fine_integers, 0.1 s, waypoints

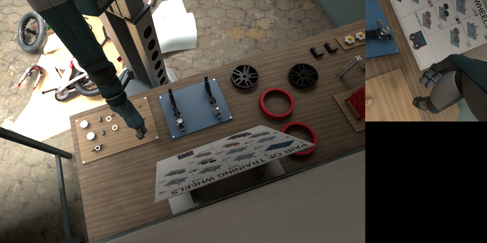R 336 434 90, 22 -6 -97, 27 96 0, 29, tips 15 24 124, 24 69 126, 7 69 125. Base. Camera 417 752 825, -25 -25 -94, -55 83 -7
33604,43394,8985,4006,28839,-424,2946,1520,2447,12432,2400,6883,12562,683,6903,12489,0,0,0

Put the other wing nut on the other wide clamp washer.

39264,38599,8990,6151,28525,-770,2983,1527,2455,12434,2402,6876,12563,691,6989,12554,0,1,-2
